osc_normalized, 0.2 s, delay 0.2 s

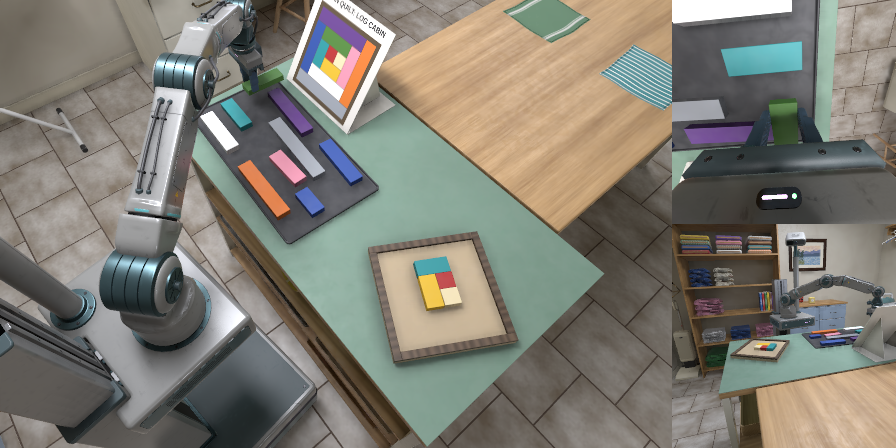R 631 410 81, 0 1 -100, 18 98 1, 39. Base. Camera 64 -461 973, 38 35 -86, 69 -73 1

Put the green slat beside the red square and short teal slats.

[-0.016, -0.288, 0.027, 0.003, -0.004, -0.203, 0.37, 0.000, 0.000, 0.000]
